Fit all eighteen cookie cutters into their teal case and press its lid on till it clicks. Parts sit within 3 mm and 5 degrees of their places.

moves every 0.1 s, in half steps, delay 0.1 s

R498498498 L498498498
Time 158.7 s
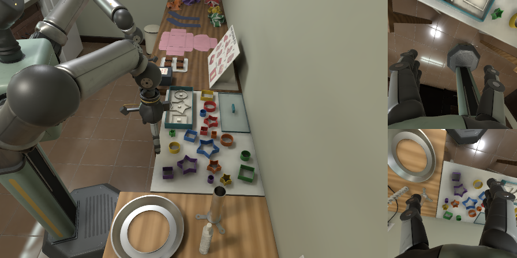C545 R474652392500600500473500596126t500425645i523574647m500574647r477574647e444562326 L444668494501600500527500404126t500576645i523426647m500426647r477426647e389574539

Li500498499r500498499
Li500490495r500490495
Li500486493r500486493
Li500480489r500480489
Li500484491r500484491
Li500487491r500487491
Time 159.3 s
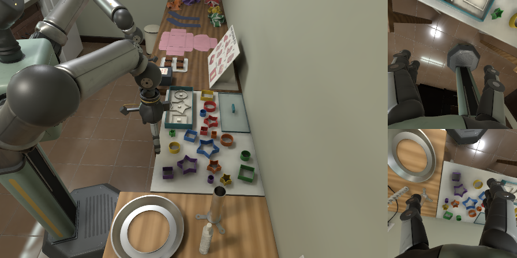C545 R474652392500600500473500596126t500425645i523574647m500574647r477574647e444562326 L444668494501600500528500404126t500576645i523413640m500426647r477413640e389574539

Li500491492r500491492
hold
hold
R498494500 L498494500
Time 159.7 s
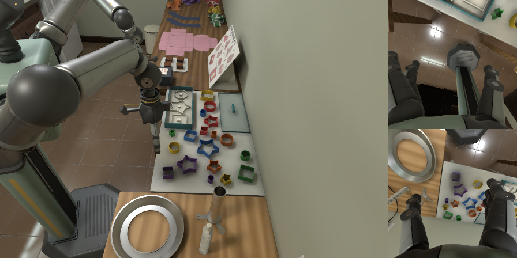C545 R474652392500600500473500596126t500425645i523574647m500574647r477574647e443562326 L444668494501600500528500404126t500576645i523399631m500426647r477399631e389574539

R498480500e503482504 L498480500i500499500r500499500e502482500
R498462498e503464504 L498462498e504464499
R498452498e502454502 L498452498e504454499
R496452499e501456504 L496450499e502456498
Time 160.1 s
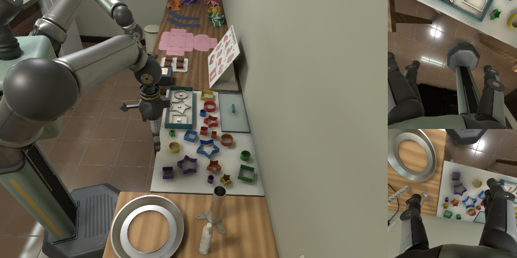C545 R474648392500600500473500596126t500425645i523574647m500574647r477574647e443558326 L445663494501600500528500404126t500576645i523397628m500426647r477397628e389570539

R498454500e501458504 L498454500e502458498
R498464500e505464503 L500466500e506464499
R498480500e507476503 L500480498e508476500
L498494498
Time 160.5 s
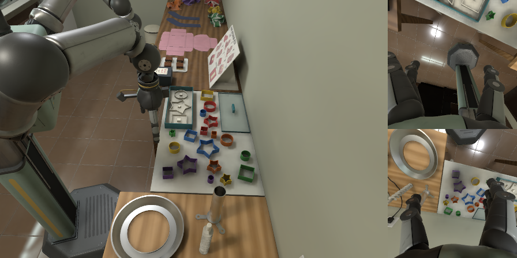C545 R474638392500600500473500596126t500425645i523574647m500574647r477574647e443549326 L445654494501600500527500404126t500576645i523397629m500426647r477397629e389560539

hold
R498498498
hold
hold
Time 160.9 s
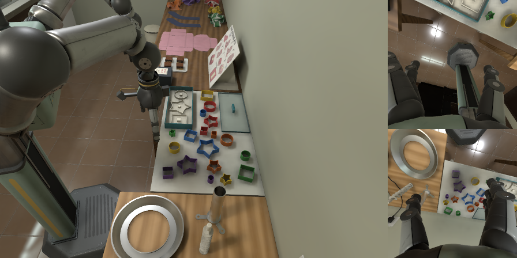C545 R474638392500600500473500596126t500425645i523574647m500574647r477574647e444548326 L445654494500600500528500404126t500576645i523397629m500426647r477397629e389560540

R498498498 B500500497
B501502489
B502503479
B503505469
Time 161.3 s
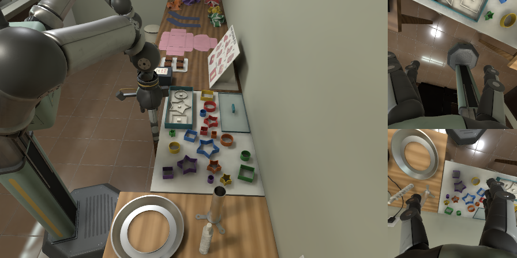C545 R474638391500600500474500597126t500425645i523574647m500574647r477574647e442548325 L446653493501600500526500403126t500576645i523397629m500426647r477397629e391560539

B504506459
B505507450
B506508443
B506509438
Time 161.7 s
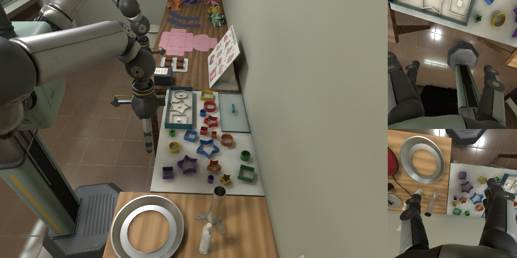C545 R471638379500600500486500599126t500425645i523574647m500574647r477574647e432548318 L456653485501600500514500401126t500576645i523397629m500426647r477397629e407560537

B507510430
B507511427
B508511423
B508511421
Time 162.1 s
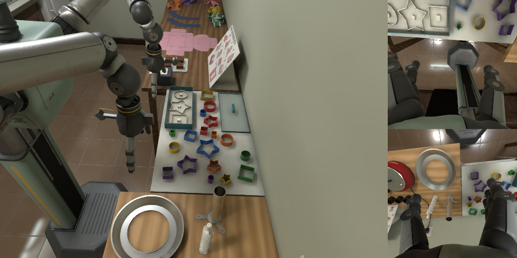C545 R464638361500600500507500600126t500425645i523574647m500574647r477574647e413548308 L470653467501600500494500400126t500576645i523397629m500426647r477397629e433559528

B508511421
B508512422
B507511425
B507511427
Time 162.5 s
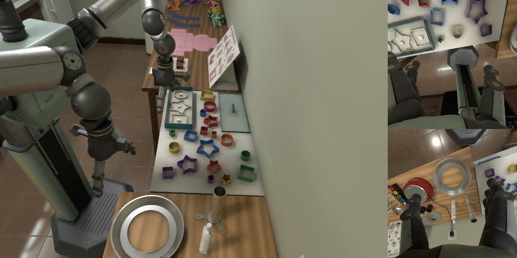C545 R451638341500600500530500595126t500425645i523574647m500574647r477574647e389548303 L483653443501600500470500405126t500576645i523397629m500426647r477397629e461559511

B507510432
B507509436
B505508442
B504507451
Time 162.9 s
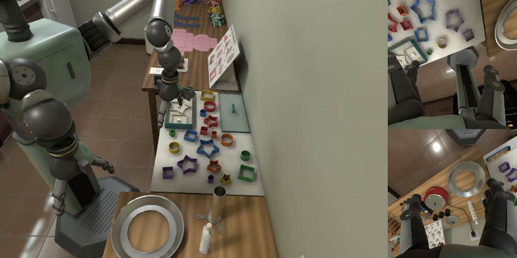C545 R436638328500600500550500587126t500425645i523574647m500574647r477574647e367548303 L488653421501600500450500413126t500576645i523397629m500426647r477397629e482559491

B504506460
B503505469
B502503479
B501501489
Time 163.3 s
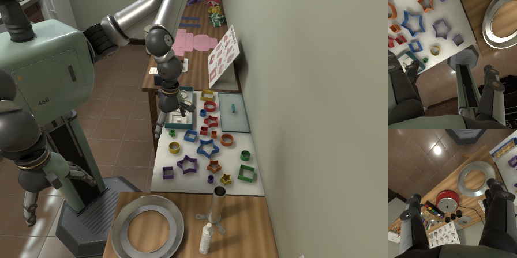C545 R425638321500600500561500580126t500425645i523574647m500574647r477574647e354548305 L489653406501600500440500420126t500576645i523397629m500426647r477397629e492559478

hold
hold
hold
L508508499t500497500m500504500
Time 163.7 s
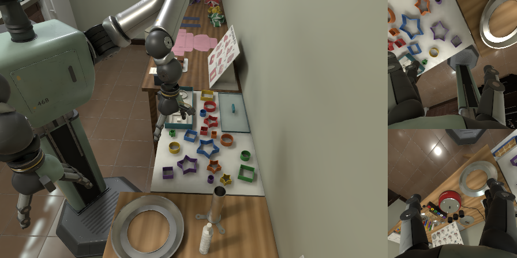C545 R423638320500600500562500578126t500425645i523574647m500574647r477574647e352548306 L489653404501600500438500421126t500576645i523397629m500426647r477397629e493559475

L518520497500502500500t500493500m500507500
L526530495t500490500m500510500
L531536494502502498500t500489500m500510500
L531536492502502498500t500490500m500510500
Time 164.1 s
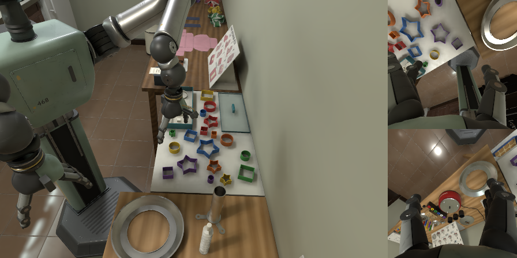C545 R423638320500600500562500578126t500425645i523574647m500574647r477574647e352548306 L493657403500600500438500422119t500569645i523397629m500433647r477397629e495562474

L531536492500502498500t500492500m500511500
L531536492500504498500t500494500m500511500
L531536494t500494500m500511500
L531538494502502500500t500494499m500511500
